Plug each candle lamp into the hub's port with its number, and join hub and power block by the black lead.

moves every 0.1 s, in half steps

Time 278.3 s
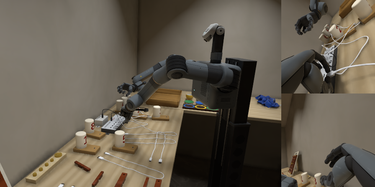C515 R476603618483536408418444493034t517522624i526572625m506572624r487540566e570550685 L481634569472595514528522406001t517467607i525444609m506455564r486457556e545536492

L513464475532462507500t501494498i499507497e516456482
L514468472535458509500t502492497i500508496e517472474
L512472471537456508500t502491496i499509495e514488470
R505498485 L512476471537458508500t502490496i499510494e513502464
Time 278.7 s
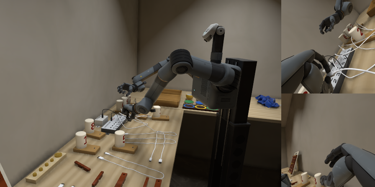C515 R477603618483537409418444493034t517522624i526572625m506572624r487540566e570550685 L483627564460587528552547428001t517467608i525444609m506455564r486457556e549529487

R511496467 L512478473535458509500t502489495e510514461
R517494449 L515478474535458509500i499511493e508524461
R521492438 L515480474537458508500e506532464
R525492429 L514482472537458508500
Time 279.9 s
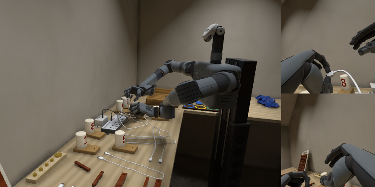C515 R493596569482536409417444494034t517522624i526572625m506572624r487540566e565561683 L492612546418551527557572538001t516467608i525444609m506455564r486457556e555559467

R526502416500498500500e477568479 L512476473524472505500e522556481
R519516430 L510484481515482505500t502491496i499509495e516536488
R509532447 L505492493t502492496i499508495e507516496
R501542461 Lt502495498i500505497m500500499
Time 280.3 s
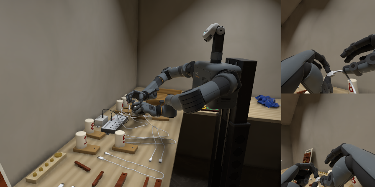C515 R496601555483536408417444493034t517522624i526572625m506572624r487540566e560575678 L493609542414547522551570551001t516467607i525444609m506455564r486457556e558567464

R498540474
R498528484
L500500502t502494498i499506496
Lt503493497i499508496
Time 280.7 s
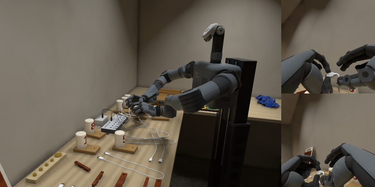C515 R496606552482536409417444494033t517522623i526572625m506572624r487540566e559581674 L493609542414547522551570550001t515467608i525444610m506455563r486457556e559567464

Rt500499500 Lt503491496i499509495m500500501
Rt500501500i500498500m500499500 Lt504490496i499510494
R501500496496506493500i500499500m500499500 Lt504489495i499511493
R506500490492514483500t501509499i500495499m500496499r500500499 Lt504488495
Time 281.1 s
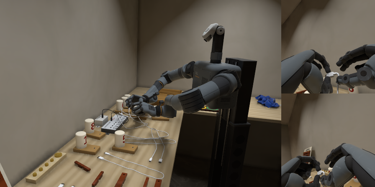C515 R496605552481536408415447497031t517524623i526571625m506571624r487540566e559582674 L493609542414547522551570550000t516466608i525444610m506455564r486457556e558567464

R509498486489518480500t500502500i500497500m500497500r500500501e486500491
R506498488489518480500t501505499i500496499m500497499r500500499e450448489
R499500494491520479500t500497501i500501500m500501501r500500501e443434484 Li499512493
R499502494488524476500t501503500i500498500m500498500r500500499e448444479
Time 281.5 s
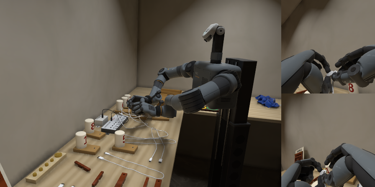C515 R497605550474532409408462513024t517527623i525568624m506569624r487540566e553576672 L493609542414547522551570550000t516466608i525444610m506455564r486457556e559567464

R502500491485528469500t502513497i499493499m500493498r500500498e447456465
R506500488484532465500t500498501i500500501m500499501r500500501e453472463
R505502487486530466500t500493502m500502501r500500501e458484460
R502502483490526472500t500489503e463490463
